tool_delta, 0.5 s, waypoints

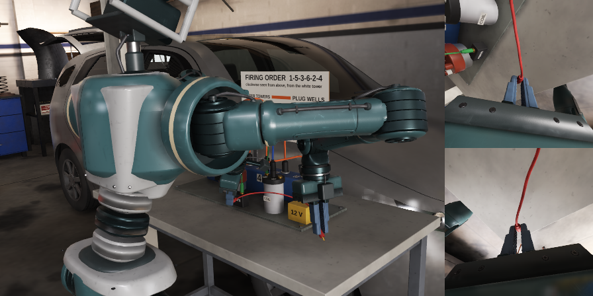R 213 422 968, 5 99 -13, 92 0 39, 10. L 2 408 1172, -8 88 46, -25 43 -87, 10. Base. Camera 1330, -1 22 98, 100 5 0

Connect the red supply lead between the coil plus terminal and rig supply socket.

R536538465500544499490 L523457474500526437490 B500500500
